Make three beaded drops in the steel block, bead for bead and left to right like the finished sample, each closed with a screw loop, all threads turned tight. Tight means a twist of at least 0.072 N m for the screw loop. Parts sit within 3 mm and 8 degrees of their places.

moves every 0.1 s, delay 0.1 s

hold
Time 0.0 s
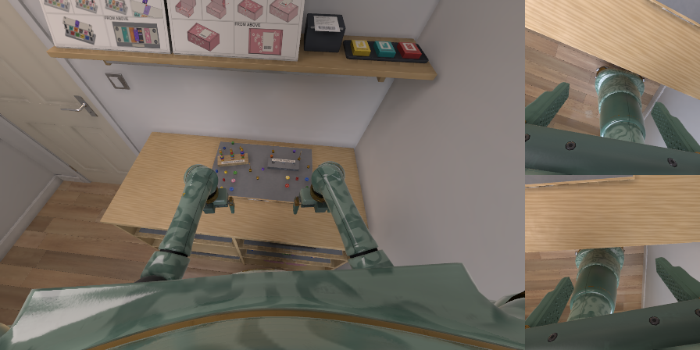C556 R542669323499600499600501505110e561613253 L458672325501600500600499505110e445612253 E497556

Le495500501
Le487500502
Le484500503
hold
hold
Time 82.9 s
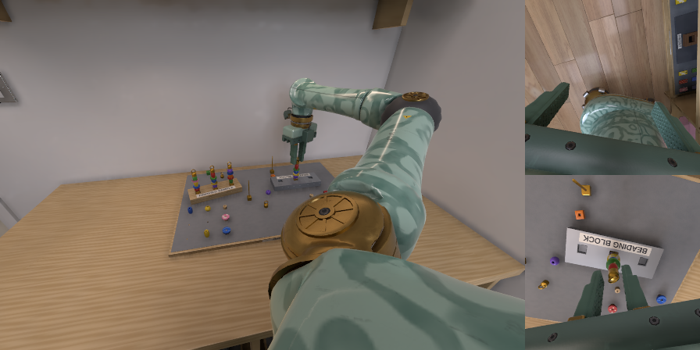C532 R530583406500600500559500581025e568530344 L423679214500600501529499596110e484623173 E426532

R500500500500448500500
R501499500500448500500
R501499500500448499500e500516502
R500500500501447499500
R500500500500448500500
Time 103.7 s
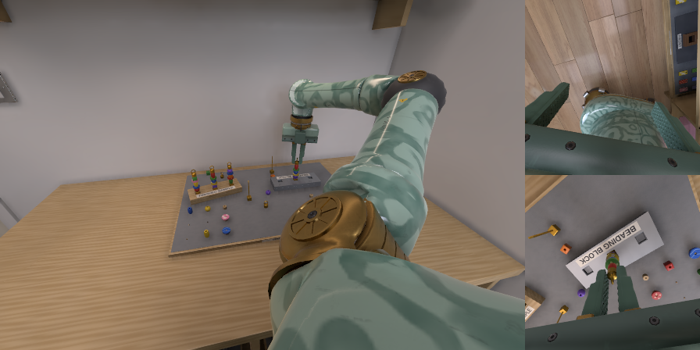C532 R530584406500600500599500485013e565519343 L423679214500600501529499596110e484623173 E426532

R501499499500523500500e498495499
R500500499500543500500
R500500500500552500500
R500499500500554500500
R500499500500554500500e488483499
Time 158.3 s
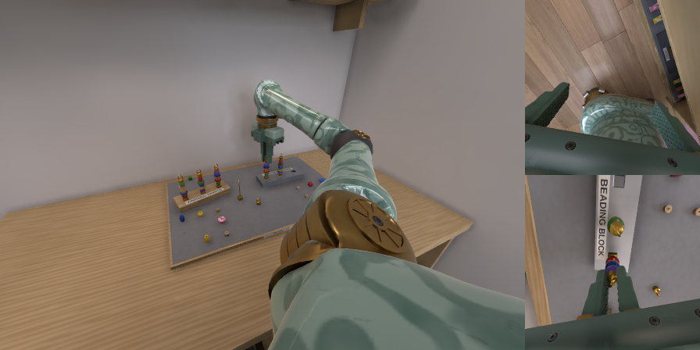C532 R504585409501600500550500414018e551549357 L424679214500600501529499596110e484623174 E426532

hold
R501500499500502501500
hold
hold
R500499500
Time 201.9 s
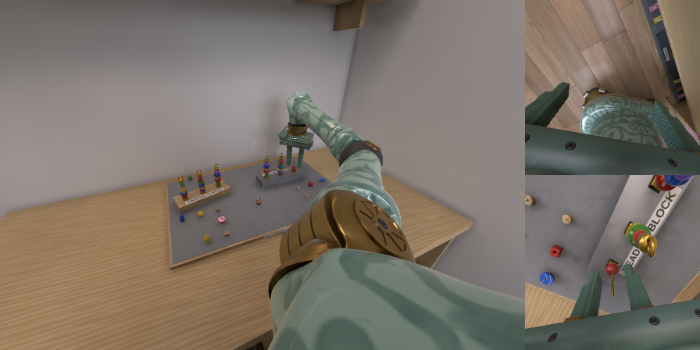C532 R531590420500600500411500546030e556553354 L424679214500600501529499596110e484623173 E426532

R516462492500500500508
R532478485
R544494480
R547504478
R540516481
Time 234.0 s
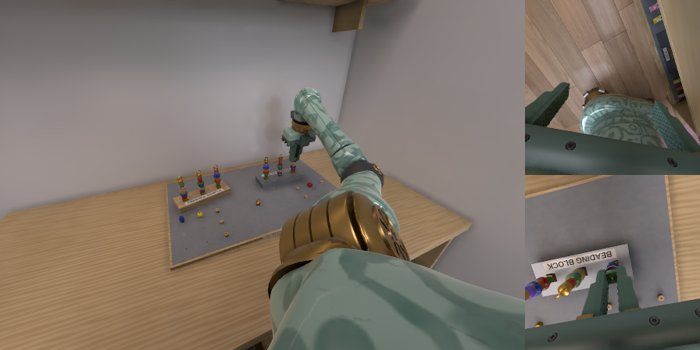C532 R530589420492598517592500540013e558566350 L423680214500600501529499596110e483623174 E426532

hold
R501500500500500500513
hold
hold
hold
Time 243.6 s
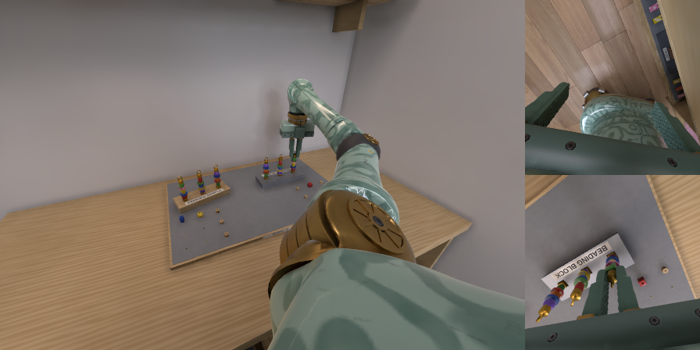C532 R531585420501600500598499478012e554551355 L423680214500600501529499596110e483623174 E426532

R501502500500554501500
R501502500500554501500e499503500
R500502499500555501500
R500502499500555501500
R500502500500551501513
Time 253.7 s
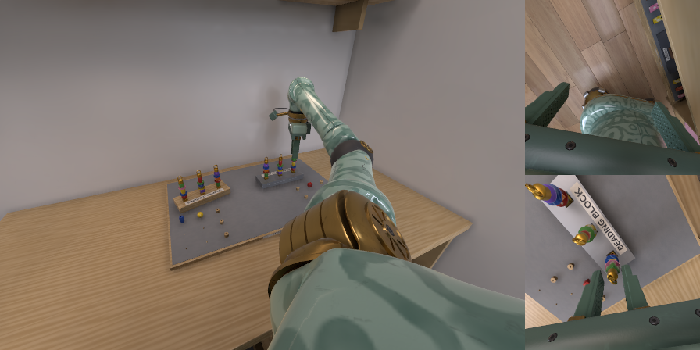C532 R530584420500600500473500596025e552555356 L423680214500600501529499596110e483623173 E426532

R500500500501449499500e503498499
R500499499501450500500
R501499499500450500500e500501500
R501500500500449500500
R500500500500449500500e500500500
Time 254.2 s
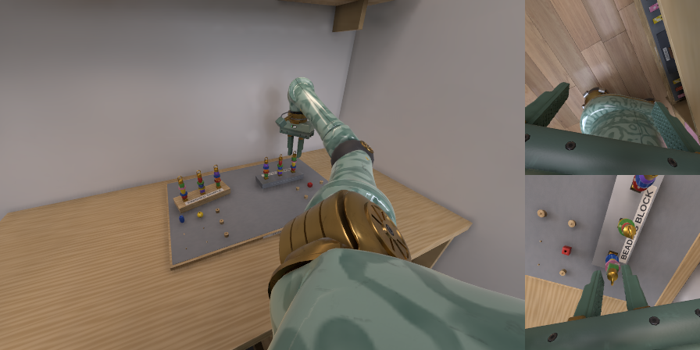C532 R530585420500600500405500532025e552555356 L423680214500600500529499596110e483623173 E426532

R500500500500449500500
R500499500500450499500e501498499
R500499500500450500500
R500499499500449500500e501500499
R500499500500449500500
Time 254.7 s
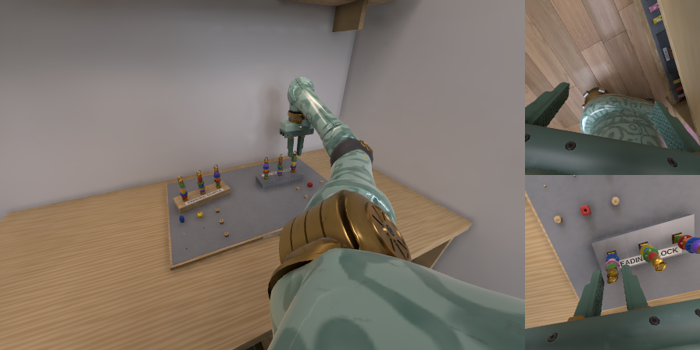C532 R530585420500600500420500440025e552555356 L423680214500600501529499596110e483623173 E426532

R501499500500449500500
R501500500501453500500
R500500499501471500500
R500499499500490500500
hold
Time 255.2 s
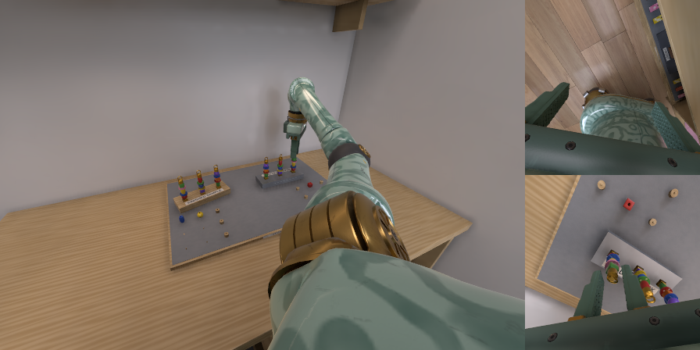C532 R530585420500600500464500407025e551557356 L423680214500600501529499596110e483623173 E426532

hold
R500500500500500500475
hold
hold
hold
R501500500500504500500
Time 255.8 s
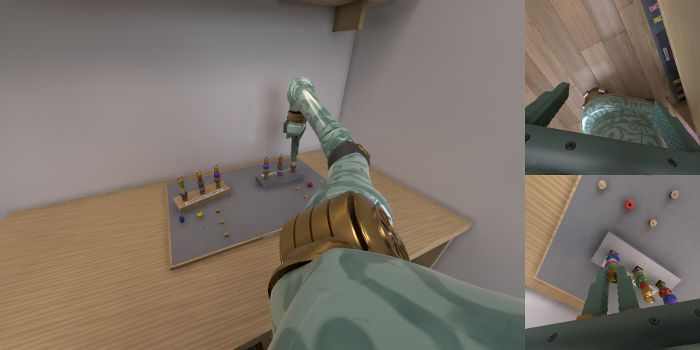C532 R530585420500600500464500407013e550557356 L423680214500600501529499596110e483623174 E426532

R501500500500523500500
R500500500500544500500
R500500500500553500500
R500500499500554500500
R500500499500554501500
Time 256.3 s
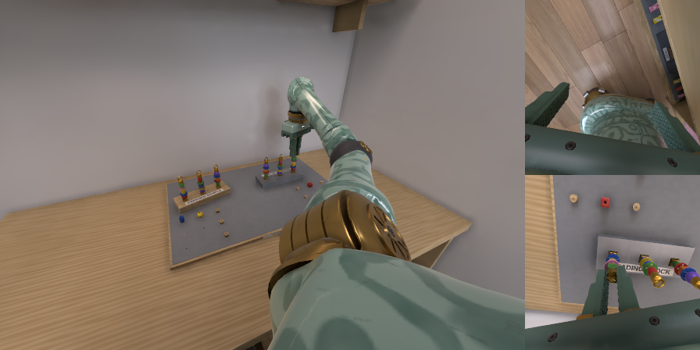C532 R530585420500600500415500448013e552554356 L423680214500600501529499596110e483623174 E426532

R500500500500554501500
R500500500500553500500
R500500499500554500500
R500500499500554501500
R500500500500554501500
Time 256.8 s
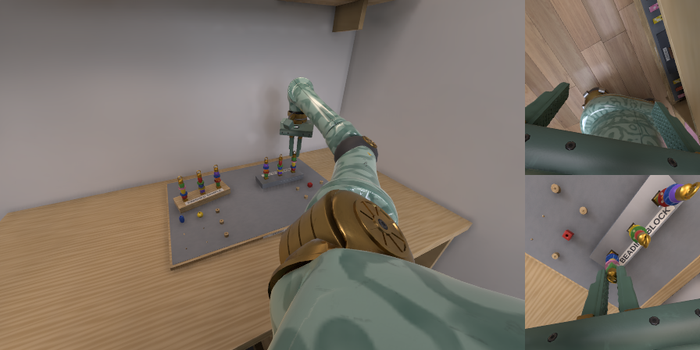C532 R531584420500600500412500547013e554551355 L423680214500600501529499596110e483623173 E426532

R500500500499554501500e498500500
R499500500500554501500
R499500500500554500500
R500500500500554500500e499500499
R500500500500555501500
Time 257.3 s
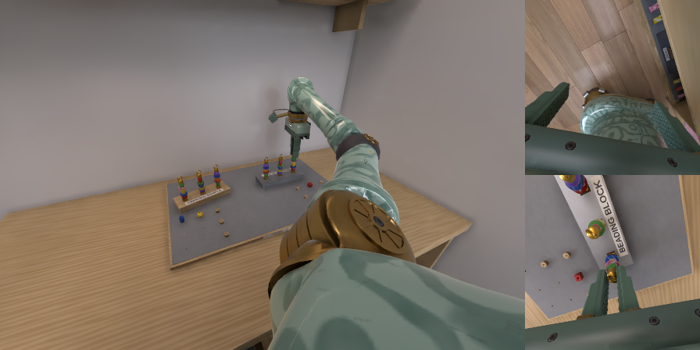C532 R530584420500600500496500600013e554551355 L423680214500600501529499596110e483623174 E426532

R500500500500554501500e499501500
R500500499500554501500
R500500499500554500500e500500500
R500500500499554500500e497502500
R500500500499554501500
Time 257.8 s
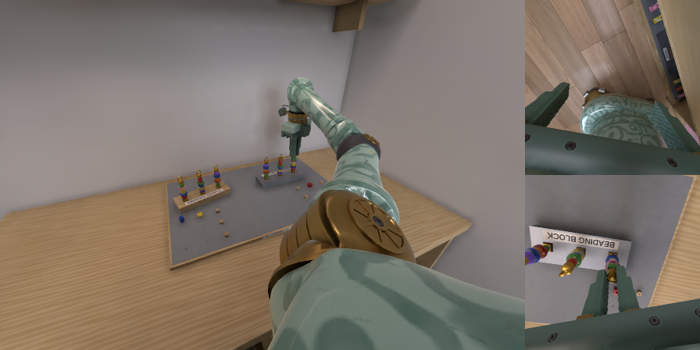C532 R530584420500600500584499555013e554551355 L423680214500600501529499596110e483623174 E426532

R500500499500554501500e500500500
R500500499500554501500
R500500499500554501500e499502500
R500500500500555501500
R500500500500555501500
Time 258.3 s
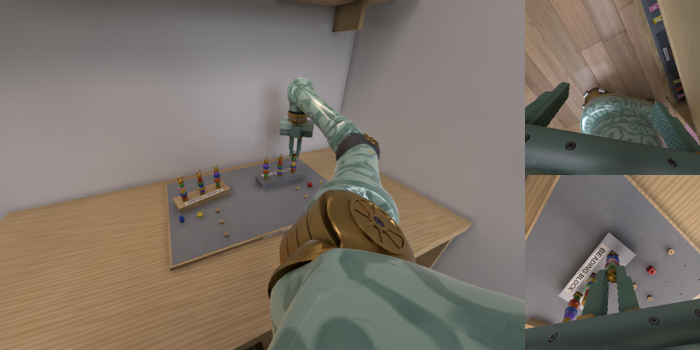C532 R530585420500600500584500446013e554551355 L423680214500600501529499596110e483623174 E426532

R500500500500554501500e500499500
R500500500500553500500
R499500499500551500512
R500500499500531501500
R501500500500510501500
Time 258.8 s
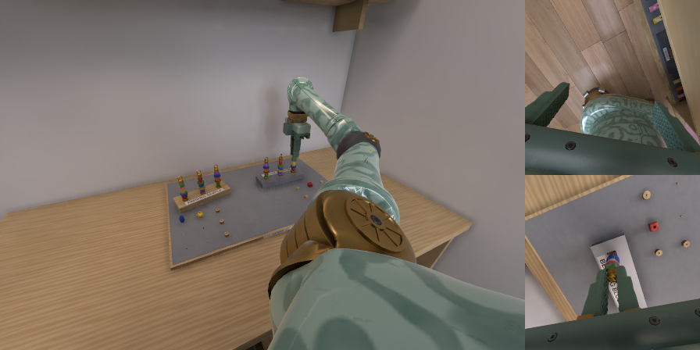C532 R531584420500600500512500401025e555550355 L423680214500600501529499596110e483623174 E426532

hold
hold
hold
R500500499500477500500
R500500500500454500500
R500499500500447500500
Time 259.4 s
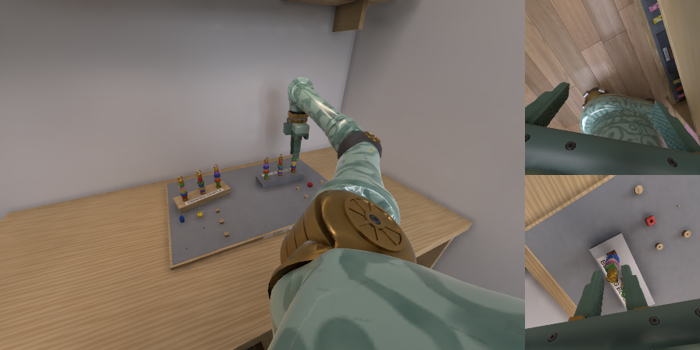C532 R530585420500600500534500406025e554551355 L423680214500600501529499596110e483623174 E426532

R500499500501446500500
R501499500501446499500
R501499500500447499500
R500499500500447500500
R500500499500446500500
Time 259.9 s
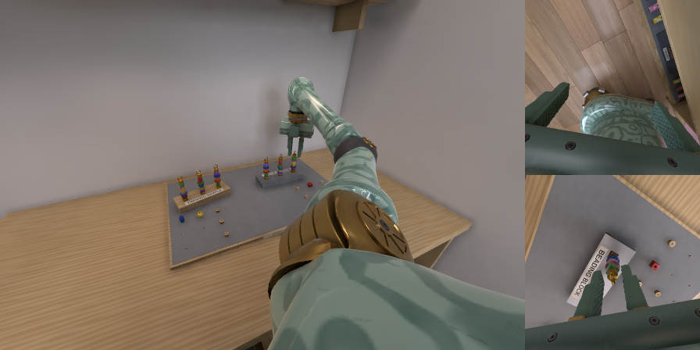C532 R530584420500600500600500491025e553554356 L423680214500600501529499596110e484623173 E426532

R501500499500446499500
R501500500500446499500e498501501
R500499500500446500500e501497500
R500499499500447500500
R500500499500447499500e500500500
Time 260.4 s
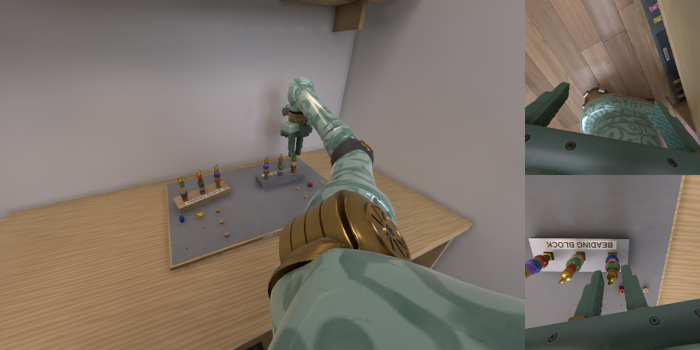C532 R530585420500600500559500581025e552555356 L423680214500600501529499596110e483623174 E426532

R500500500500446499500
R501499500500446500500e500500500
R500499500500446500500
R500499500501446500500e500500501
R500499500501446500500e503498499
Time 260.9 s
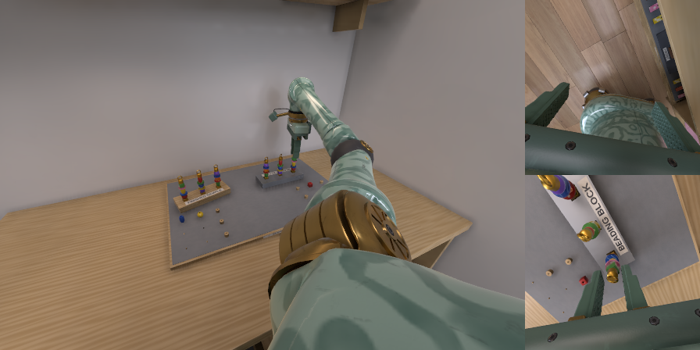C532 R530584420500600500470500595025e552555356 L423680214500600501529499596110e483623174 E426532

R501500499500446500500
R501500499500446500500e500501500
R500500500500446500500
R500499500500446499500e499500500
R500499500501446500500e502498500
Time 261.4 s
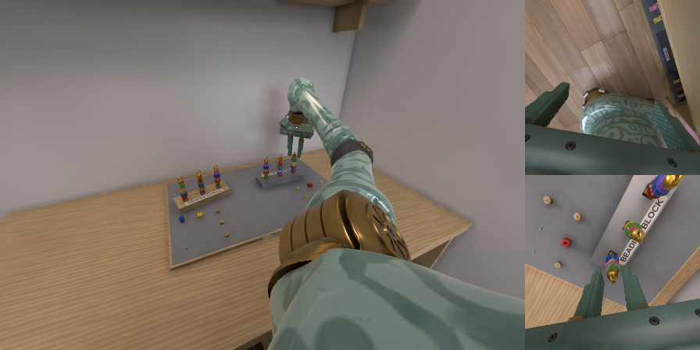C532 R530585420500600500403500523025e551555356 L423680214500600500529500596110e483623174 E426532

R500499500501446500500
R501500500500446500500e499501500
R500500500500446499500
R500499500500447499500
R500499499500450500500
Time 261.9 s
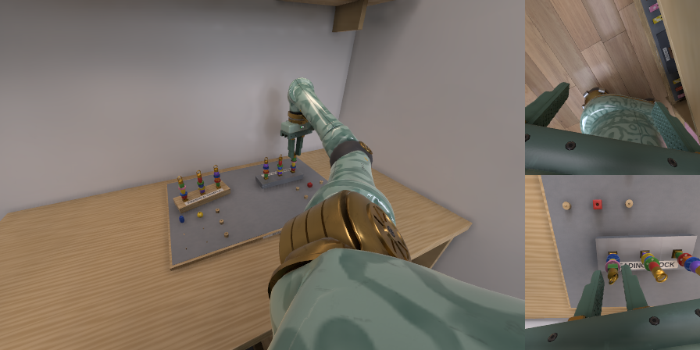C532 R530585420500600500438500421025e551556356 L423680214500600501529499596110e483623173 E426532

R500500499500469500500
R501500500500490500500
hold
hold
R500499499500500500475
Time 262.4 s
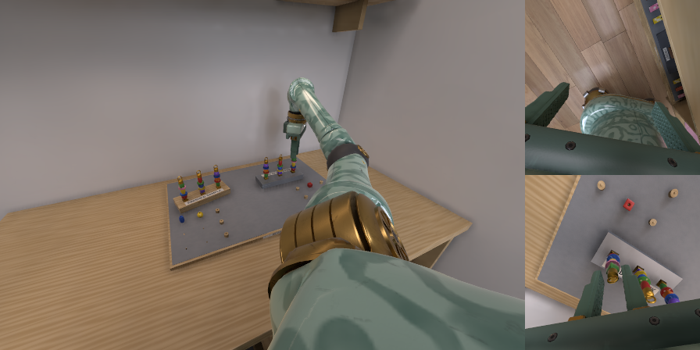C532 R530585420500600500462500407025e550557356 L423680214500600501529499596110e483623173 E426532

hold
hold
hold
R501500500500504500500
R500500500500523500500
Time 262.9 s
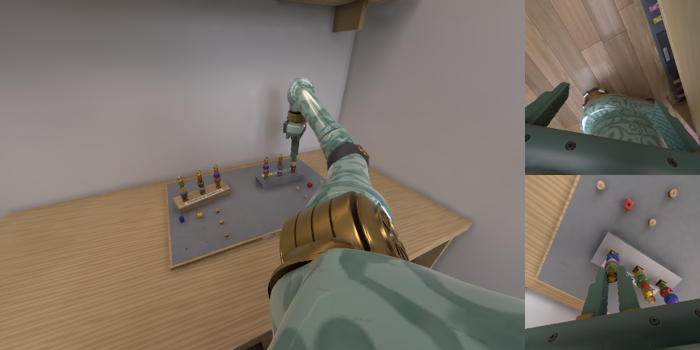C532 R530585420500600500460500408013e550557356 L423680214500600501529499596110e483623173 E426532

R500500500500544500500
R500500500500552500500
R500500500500553501500
R500500499500554501500
R500500499500554500500
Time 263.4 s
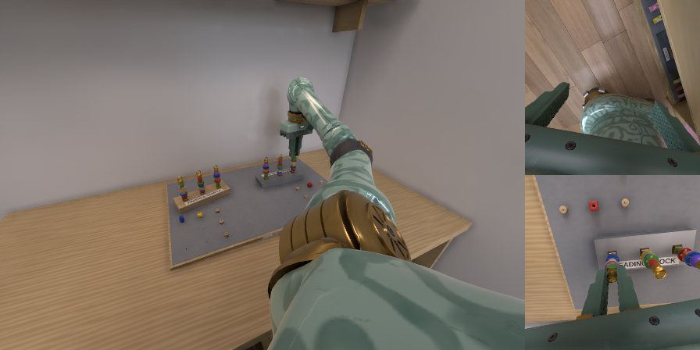C532 R530585420500600500405500468013e552554356 L423680214500600501529499596110e483623174 E426532

R500500500500554500500
R500500500500554501500
R500500499500554501500
R500500499500554500500
R499500500500554501500
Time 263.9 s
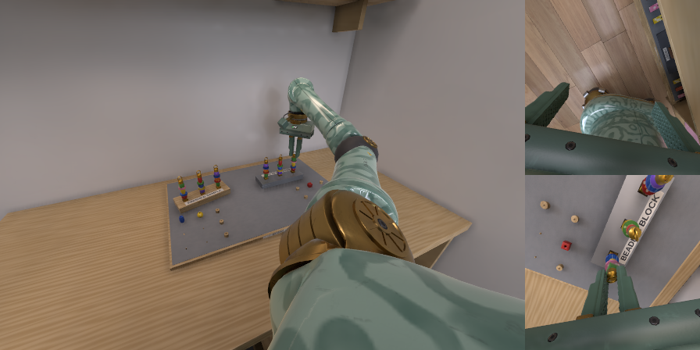C532 R531585420500600500424500566013e554551355 L423680214500600501529499596110e483623173 E426532

R500500500500554501500e499500500
R500500500500554501500
R500500500500554501500e499502500
R500500500500554501500
R500500500500554501500e500500500
